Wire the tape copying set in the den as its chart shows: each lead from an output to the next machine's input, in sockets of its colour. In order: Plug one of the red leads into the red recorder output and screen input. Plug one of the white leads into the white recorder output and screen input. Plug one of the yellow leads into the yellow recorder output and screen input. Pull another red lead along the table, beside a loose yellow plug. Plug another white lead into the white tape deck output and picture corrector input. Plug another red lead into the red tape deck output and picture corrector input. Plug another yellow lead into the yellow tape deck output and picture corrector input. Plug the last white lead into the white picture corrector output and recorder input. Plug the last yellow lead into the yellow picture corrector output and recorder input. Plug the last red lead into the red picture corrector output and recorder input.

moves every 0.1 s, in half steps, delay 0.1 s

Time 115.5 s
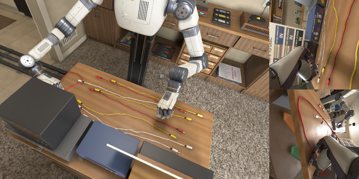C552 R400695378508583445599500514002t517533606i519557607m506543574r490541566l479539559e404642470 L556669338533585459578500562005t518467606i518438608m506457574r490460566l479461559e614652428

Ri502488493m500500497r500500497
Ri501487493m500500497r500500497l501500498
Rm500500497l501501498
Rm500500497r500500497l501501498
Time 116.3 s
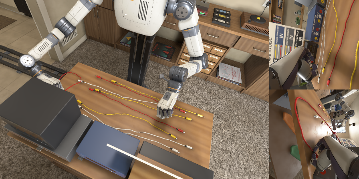C552 R400694378508583445599500514001t517535607i518557607m506543566r490540559l479540553e403641471 L556670338533585459578500562005t518467606i518438608m506457574r490460566l479461559e614652428

R475444532500512500500t502511494i502491495m500500497l500501498
R459444537500522500500t501507496i501495497m500501498r499501498
R441454533502534500500t500507496
R434470525502538498500m500502499r499501499l500501499
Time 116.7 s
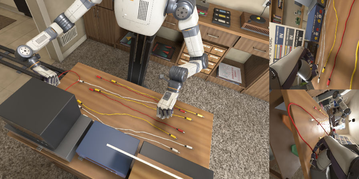C552 R394685384502583444600500504001t518534607i519557607m506544563r490542556l479541552e400639479 L556669338533585459578500562005t518467606i518438608m506457574r490460566l479461559e614652428

R430478521502542498500i501495498r500502499
R428482519502540500500
R426484521502540500500
R420490522502542500500
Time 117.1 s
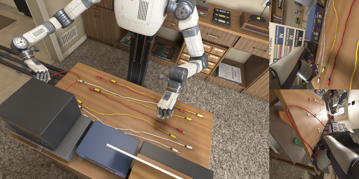C552 R378680389486584448597500474001t518535606i519557607m506545562r490543555l478542551e397636489 L556669338533585459578500562005t518467606i518438608m506457574r490460566l479461559e614652428

R414500526502542500500t500508496i501493497
R407508528502542500500e490484522
R401514530500540500500
R399518532500540502500
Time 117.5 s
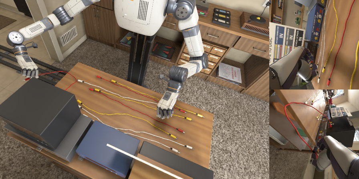C552 R360681394473585454586500449001t518535606i518557608m506545562r490543555l478542551e395634493 L556669338533585459578500562005t518467606i518438608m506457574r490460566l479461559e614652428

R416524526502538502500
R446524513502532504500t501509495i502492495
R510520490504512506500t501511495i502490495
R567514471504492506500t501512494i502489494
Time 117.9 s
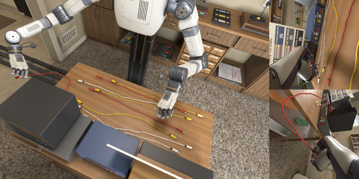C552 R348685398464585462574501433001t518535606i519557608m506545562r490543555l478542551e395634493 L556669338533585459578500562005t518467606i518438608m506457574r490460566l479461559e614652428

R605510458504480506500t501510495i501491495
R611506456504478506500t501507496i501494496
R611504456504476506500
R609500456502476504500
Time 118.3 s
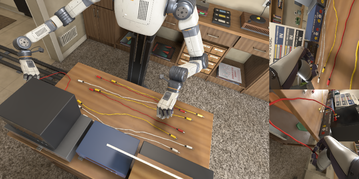C552 R370687389465585460582507444001t518535606i518557608m506545562r490543555l478542551e398637493 L556669338533585459578500562005t518467606i518438608m506457574r490460566l479461559e614652428

R611496458502476504500
R609494458502478504500
R599494458502478502500
R581500460502482502500
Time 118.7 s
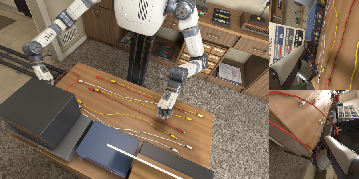C552 R388686382468584456589510455001t518535606i518557608m506545562r490543555l478542551e400640490 L556669338533585459578500562005t518467606i518438608m506457574r490460566l479461559e614652428

R549510463502488500500
R521518468500494500500
R502516478
hold
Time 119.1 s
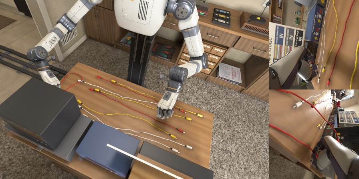C552 R397688375471584455592511462001t518535606i518557608m506545562r490543555l478542551e402642483 L556669338533585459578500562005t518467606i518438608m506457574r490460566l479461559e614652428

hold
hold
hold
hold
R502510502496498496500
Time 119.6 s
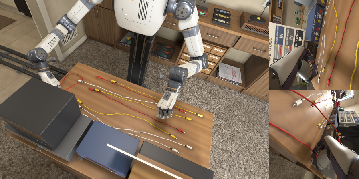C552 R397688374471584454592511462001t518535606i518557608m506545562r490543555l478542551e403642482 L556669338533585459578500562005t518467606i518438608m506457574r490460566l479461559e614652428

R504518504492496490500
R506524504490496488500
R504522502490498488500
R506522502
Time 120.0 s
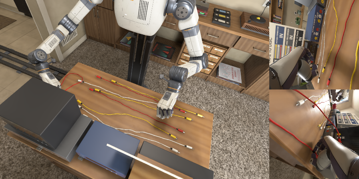C552 R398692375478583449593502464001t518535606i518557608m506545562r490543555l478542551e405645483 L556669338533585459578500562005t518467606i518438608m506457574r490460566l479461559e614652428

R502518500
hold
R500504500
hold
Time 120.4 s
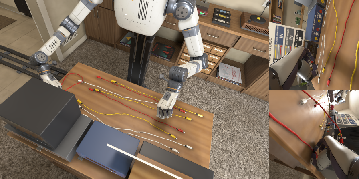C552 R398694375479583448593501464001t518535606i518557608m506545562r490543555l478542551e406646483 L556669338533585459578500562005t518467606i518438608m506457574r490460566l479461559e614652428

hold
hold
Rt500504498i501496498
Rt500500501i500499500
Rt500498500i500502500
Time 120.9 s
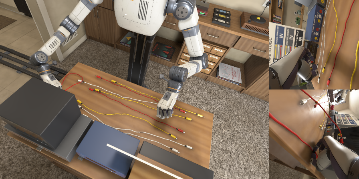C552 R399694375479583448593501464001t518535606i519557608m506545562r490543555l478542551e406646483 L556669338533585459578500562005t518467606i518438608m506457574r490460566l479461559e614652428

Rt500496501i499504500
Rt500496500
hold
Ri500501500
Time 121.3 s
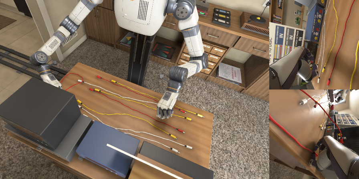C552 R399695375479583448593501464007t518531607i518561608m506545562r490543555l478542551e406646483 L556669338533585459578500562005t518467606i518438608m506457574r490460566l479461559e614652428

hold
hold
Rt501499500
hold
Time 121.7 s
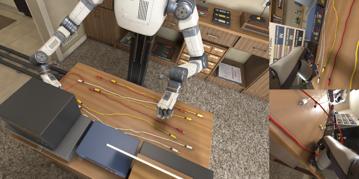C552 R399695375479583448593501464008t518530606i518561608m506545562r490543555l478542551e406646483 L556669338533585459578500562005t518467606i518438608m506457574r490460566l479461559e614652428

hold
R500500500498494498500t501498500i500501500
R498500498498488498500t500498500
R496500498500484498500
R498500496500482500500
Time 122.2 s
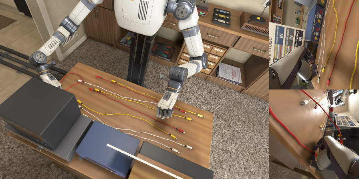C552 R398695375483583446595500470010t518529606i518562608m506545562r490543555l478542551e406645481 L556669338533585459578500562005t518467606i518438608m506457574r490460566l479461559e614652428

R498502496500486500500
R500504498500490500500t500502500i500501500m500499503r500499502l500499501
Ri500502500
hold
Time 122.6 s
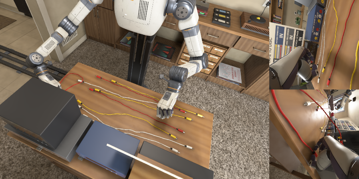C552 R398695374487583445597500477008t518530606i518562607m506545565r490543557l478541551e405644479 L556669338533585459578500562005t518467606i518438608m506457574r490460566l479461559e614652428

Rt500501500l501500501
Ri499501501
hold
Rt500505501i500496501m500499509r500498509l501498507
hold
Ri501495500l500499506
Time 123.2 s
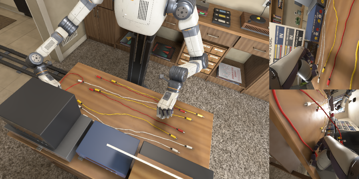C552 R398694374487583445597500477003t518534607i518561608m506543572r490540564l479539557e405644479 L556669339533585459578500562005t518467606i518438608m506457574r490460566l479461559e614652428

Rt500502500i501495500
Rt500498500i501495500
Rt500500498i500497498r500500499
R498504500500500500500t501507495i501493495m500500497r500500497l500500498
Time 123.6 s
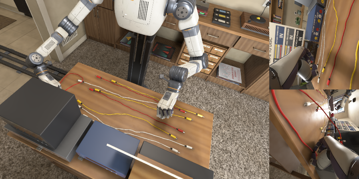C552 R399694374487583445597500477002t518534607i519558608m506543574r490540566l479539559e405644479 L556669339533585459578500562005t518467606i518438608m506457574r490460566l479461559e614652428

Rt502514492i502489492l501500497
Ri503488493m500500497r500500497
Rt502515493i503486493m500500497r500500497l501501497
Rt501513494i502488494m500500497r500500497
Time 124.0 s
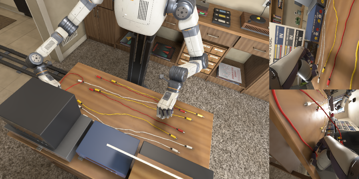C552 R398695374487583445597500477001t518535606i518558607m506544571r490540562l479539556e405644479 L556669338533585459578500562005t518467606i518438608m506457574r490460566l479461559e614652428

Rt502514493i503487493m500500497r500500497l500500498
Rt502515492i503486492m500500497r500500497l500500498
Rm500500497l500500498
R498496500502506502500m500500497r500501497l500501498
R498488500504510506500
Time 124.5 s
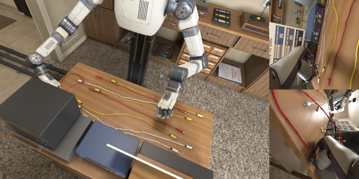C552 R398694374487583445597500477001t518535606i518557608m507544567r490540559l479540553e405644479 L556669338533585459578500562005t518467606i518438608m506457574r490460566l479461559e614652428

R498476498506516510500t501513492i503488492m500501497l500501498
R498468498508518512500t501508495i502492495r500501498
R498470500508518510500t500506497i501494496l500501499
R498478500504514508500m500501499r499501499
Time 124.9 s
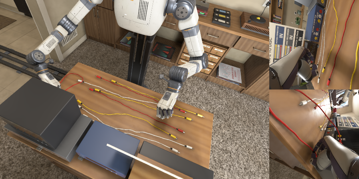C552 R397690374476584451594507467001t518535606i518557608m507545563r490542556l478541551e403643481 L556669338533585459578500562005t518467606i518438608m506457574r490460566l479461559e614652428

R498490500502508504500r499502500
hold
hold
hold
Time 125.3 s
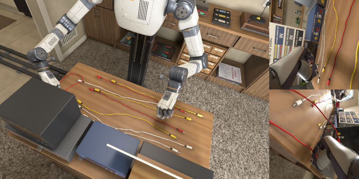C552 R397688374472584454592510462001t518535606i518557608m507545562r490543556l478542551e403642482 L556669338533585459578500562005t518467606i518438608m506457574r490460566l479461559e614652428

hold
R498498492
R494498484
R494498480
R494500482
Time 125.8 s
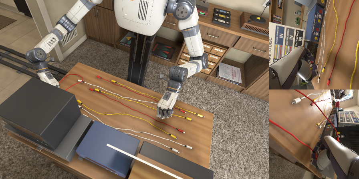C552 R396688372472584454592510462001t518535606i518557608m507545562r490543556l478542551e403642479 L556669338533585459578500562005t518467606i518438608m506457574r490460566l479461559e614652428

R496500486
R496500490
hold
hold
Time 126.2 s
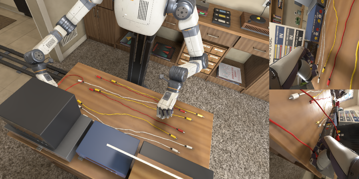C552 R395688370472584454592510462001t518535606i518557608m507545562r490543556l478542551e403642477 L556669338533585459578500562005t518467606i518438608m506457574r490460566l479461559e614652428

hold
R498500496
R496500494
Rt500507497i501493496
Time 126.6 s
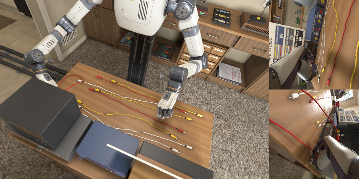C552 R395688370472584454592510462001t518535606i518557608m507545562r490543556l478542551e403642477 L556669339533585459578500562005t518467606i518438608m506457574r490460566l479461559e614652428

Rt501508496i502491495
R498502498t501510495i502490494
Rt501512494i503489493
Rt501513493i503487492
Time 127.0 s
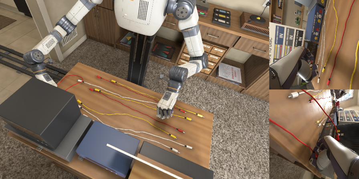C552 R395688369472584453592510462001t518535606i520557608m507545562r490543556l478542551e403642477 L556669338533585459578500562005t518467606i518438608m506457574r490460566l479461559e614652428

R498502496i501488492
R496502490t501511494i498490494r500500499
R494500488t502513492i502489493
Rt501515492i502488493
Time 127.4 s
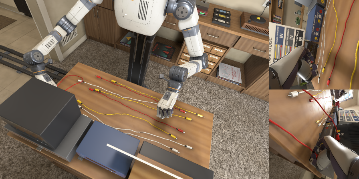C552 R395688369472584454592510463001t519535606i520557607m507545562r490543556l478542551e403642475 L556669339533585459578500562005t518467606i518438608m506457574r490460566l479461559e614652428

Rt500515491i501487492
hold
R496500494
hold
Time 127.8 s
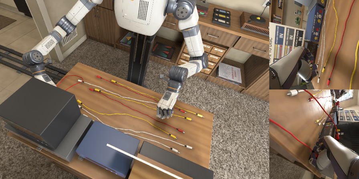C552 R394688368472584454592510462001t519535606i521557608m507545562r490543556l478542551e403642475 L556669339533585459578500562005t518467606i518438608m506457574r490460566l479461559e614652428

hold
R498502496
R496502494
hold
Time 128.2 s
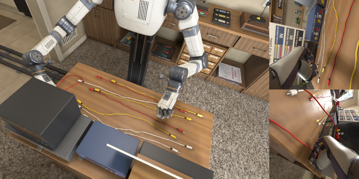C552 R394688368472584454592510462001t519536605i522557608m507545562r490543556l478542551e403642475 L556669339533585459578500562005t518467606i518438608m506457574r490460566l479461559e614652428

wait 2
R498502498t500507497i499492496
R500502502t500501500i500499500
R500502502t500498500i500502500
R500502504t501497501
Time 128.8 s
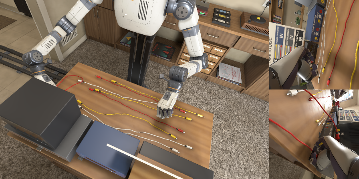C552 R394688368472584454592510462001t518535606i521557608m507545562r490543556l478542551e403642475 L556669339533585459578500562005t518467606i518438608m506457574r490460566l479461559e614652428

R504502508t500498500
R506502514
R508504514i500502500m500500501r500499501l500500501
R506506512i498502500m500499505r500498504l500498504
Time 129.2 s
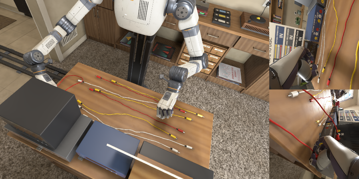C552 R395688370472584454592510462004t519533606i521559608m507545562r490543556l478542551e403642477 L556669338533585459578500562005t518467606i518438608m506457574r490460566l479461559e614652428

R506506508m500499506l500499503
Ri498501500m500500506r500498506l501498505
Rt499500501i498500500m500500506r500500504l501500503
Rm500499505r500500504l500500503
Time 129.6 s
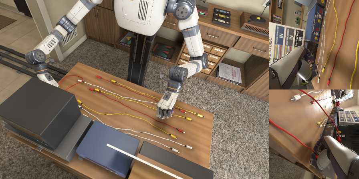C552 R396689371472584454592510462005t518533606i519561608m507545569r490541561l478540555e403643479 L556669338533585459578500562005t518467606i518438608m506457574r490460566l479461559e614652428

Rm500499504r500500502l500500502
Rt500505500i501495500m500499503r500499503l501499503
Ri501495500l501499502
Ri501495500
